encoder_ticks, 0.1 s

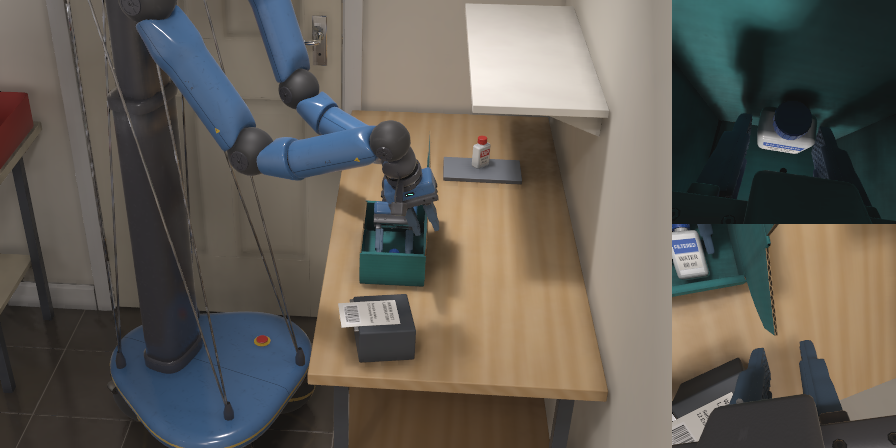R joints 3 31 83 18 -100 -109, 661 -177 210, 25 29 -92, 89 32 34, 28. L joints -17 15 66 42 -58 112, 553 -64 27, 24 -67 -71, 94 34 0, 54. Torso joints 745. Base. Camera 1170 -1711 1241, -35 77 -54, 91 42 0
2081,2406,2992,2253,915,806,28,1851,2222,2802,2523,1385,3321,54,745,0,0,2048

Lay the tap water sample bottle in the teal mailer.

2081,2405,2994,2253,915,806,28,1852,2212,2854,2507,1353,3351,54,745,0,0,2048
